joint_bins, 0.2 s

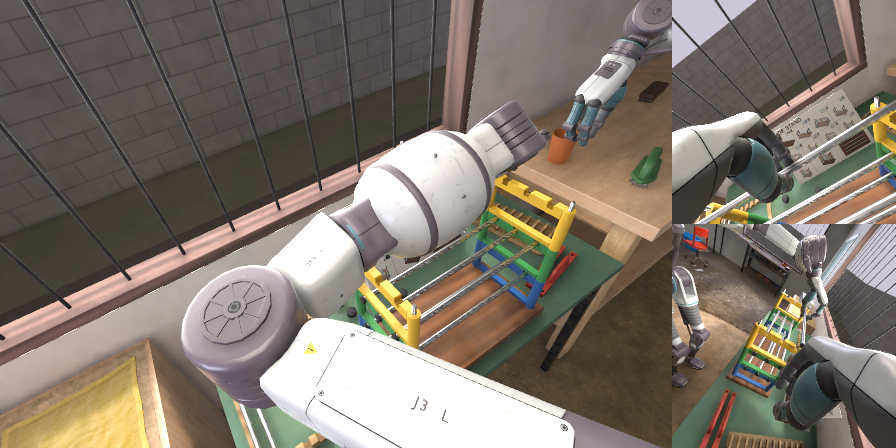R joints 66 69 -37 97 112 -91 -59, 590 -419 433, 0 0 -100, 8 100 0, 19, tips 22 38 153, 34 77 155, 9 78 154. L joints 100 35 -85 122 51 -92 85, 626 1 413, 4 1 -100, -100 -2 -4, 8, tips 22 -44 153, 34 -71 155, 9 -72 154. Torso joints 541. Base. Camera 211 444 918, 68 -30 -67, -51 -85 -13

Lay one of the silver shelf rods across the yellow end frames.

128 128 128 128 128 128 128 40 128 128 128 128 128 128 128 128 128 126 128 127 128 125 129 129 0 128 128 128 128 128 128 128 128 128 128 128 128 128
